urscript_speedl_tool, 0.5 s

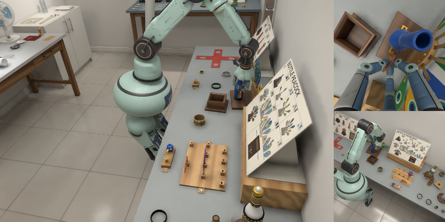R 336 750 1179, 0 98 20, 99 3 -15, 0, tips 0 -9 147, 6 5 146, -5 5 146. Base. Camera 1650, -4 59 81, 100 8 0

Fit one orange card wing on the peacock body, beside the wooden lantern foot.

speedl(in_tool([-0.006, 0.001, 0.030, 0.02, 0.00, 0.00]), a=5)
rq_move(238)
set_thumb([0.000, 0.000, 0.000])
set_index([0.000, 0.000, 0.000])
set_middle([0.000, 0.000, 0.000])
set_base([0.000, 0.000, 0.000])
